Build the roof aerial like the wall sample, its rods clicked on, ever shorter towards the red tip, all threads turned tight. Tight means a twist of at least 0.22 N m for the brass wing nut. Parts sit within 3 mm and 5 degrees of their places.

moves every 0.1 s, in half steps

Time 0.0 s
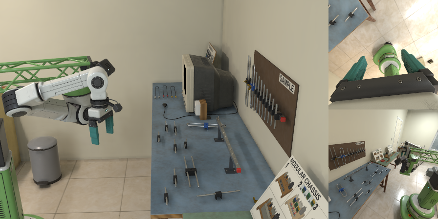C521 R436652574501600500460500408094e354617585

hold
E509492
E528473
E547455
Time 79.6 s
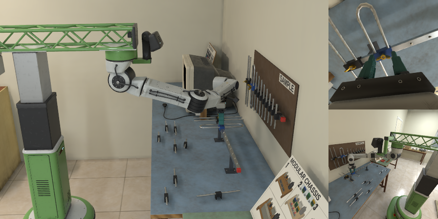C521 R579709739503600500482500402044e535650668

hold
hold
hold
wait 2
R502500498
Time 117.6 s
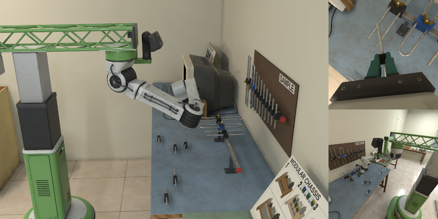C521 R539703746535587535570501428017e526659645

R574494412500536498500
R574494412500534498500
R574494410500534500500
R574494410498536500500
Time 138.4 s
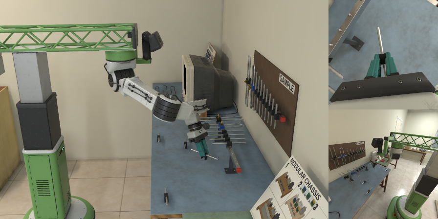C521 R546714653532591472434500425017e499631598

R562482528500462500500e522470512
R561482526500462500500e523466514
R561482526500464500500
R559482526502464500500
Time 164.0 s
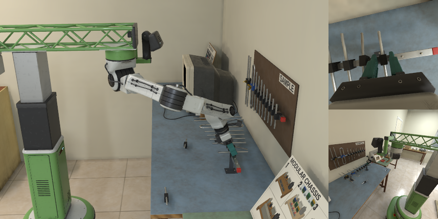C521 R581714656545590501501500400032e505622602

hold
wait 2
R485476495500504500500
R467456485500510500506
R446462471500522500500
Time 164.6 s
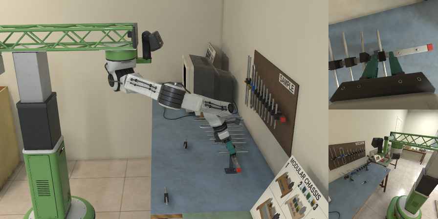C521 R578710654545590499498500400032e503619600

R432484461500532500500
R425498454500536500500
R423504453500538500500e459496475
R421508453500540502500
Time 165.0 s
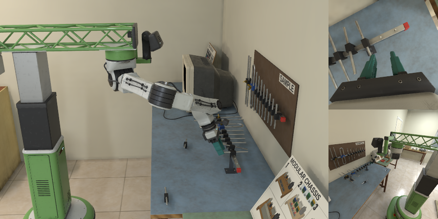C521 R562708645543589488473501404038e493617594

R421510455498538502500
R423510455498538500500
R423512453500538500500
R423512453500538500500
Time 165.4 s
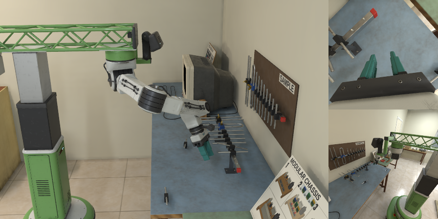C521 R546710636538589477447500415038e482619588

R421512453500538500500
R421510455498538502500e450510482
R421510453498538502500e448506481
R421510455500538500500e440508484
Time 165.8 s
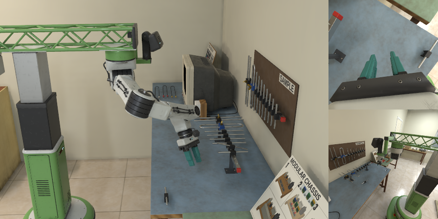C521 R529713626530590467426500433038e470622584

R419512453500540500500
R421512455498538500500
R421512455498538500500
R423516455500538500500
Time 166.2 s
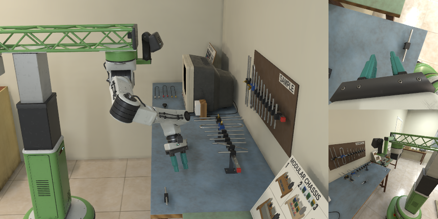C521 R512715616520589460410500456038e456625582

R425520452500538502500
R433532451500538502500
R443542451498538500500e450526503
R465548459498534500500e472532503
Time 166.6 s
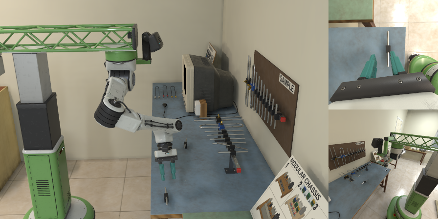C521 R498722606508589456401500483038e441629581

R487548470500526500500
R497532484500516500500
hold
hold
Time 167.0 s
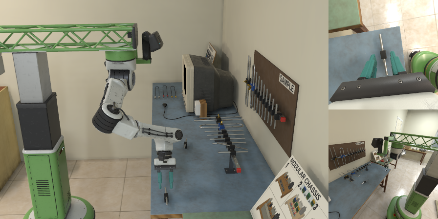C521 R496729602502589455400500496038e440634582

hold
R503520493
R502542487
R502546487
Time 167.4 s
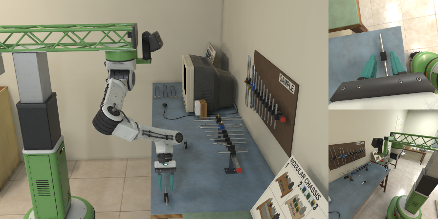C521 R496733601502589455400500496038e440637582

R503534491
R501520496
hold
hold
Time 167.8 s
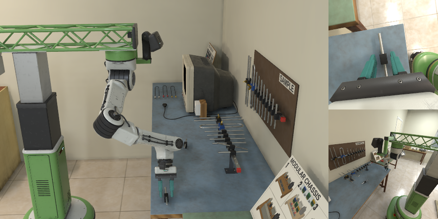C521 R496738600502589455400500496038e440640583

R500498500500500500470
hold
hold
hold
hold
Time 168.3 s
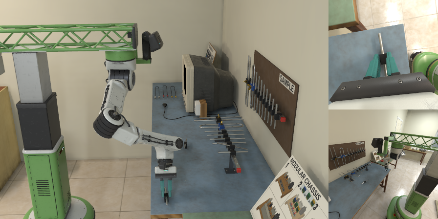C521 R496738600502589455400500496018e441640583

hold
hold
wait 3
R507476503500498500500
R518454509500494500500
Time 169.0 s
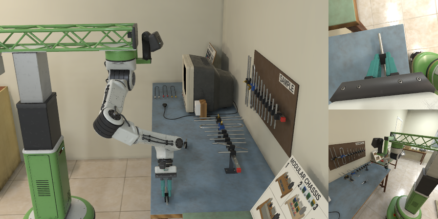C521 R497736600502589455400500496017e441639583

R540448519500482500500
R562456530500470500500
R573462536500462500500e562468497
R576468538500462500500e567470500
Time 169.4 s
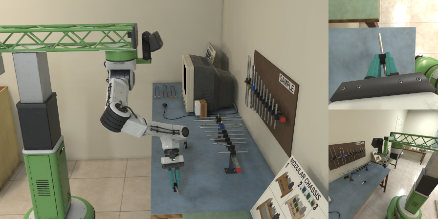C521 R508726605510589456403500476017e450632582

R576470538500462500500
R576472538500460500500
R576472538500460500500
R576472540502462500500
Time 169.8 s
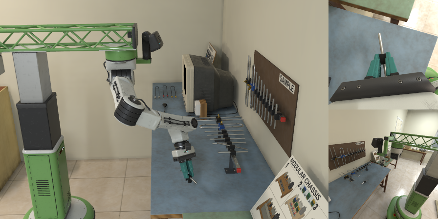C521 R524720613522589461414499450017e463627583

R576472540502462500500
R576472540500460500500e555468513
R576472540500460498500
R576472542502462498500
